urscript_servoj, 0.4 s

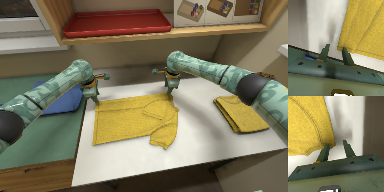R joints 80 27 -82 62 95 -87 -28, 637 -219 811, 16 -1 -99, 99 0 16, 44. L joints 72 20 -67 60 86 -97 -24, 635 175 807, 15 0 -99, -99 -1 -15, 41. Torso joints 286. Base. Head -9 49. Camera 165 -12 1318, 65 -10 -75, -15 -99 0
servoj([1.3927, 0.4691, -1.4324, 1.0808, 1.6498, -1.5250, -0.4857]) # right
rq_move(153) # right
servoj([1.2602, 0.3420, -1.1613, 1.0489, 1.4938, -1.6980, -0.4150]) # left
rq_move(160) # left
set_torso([0.286])
set_base([0.000, 0.000, 0.0000])
set_head([-0.1490, 0.8516])

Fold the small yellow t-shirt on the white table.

servoj([1.4031, 0.5712, -1.4400, 1.3001, 1.5726, -1.5065, -0.3628]) # right
servoj([1.2479, 0.4314, -1.1672, 1.2621, 1.4540, -1.7117, -0.2959]) # left
rq_move(150) # left
set_base([0.000, 0.000, -0.0001])
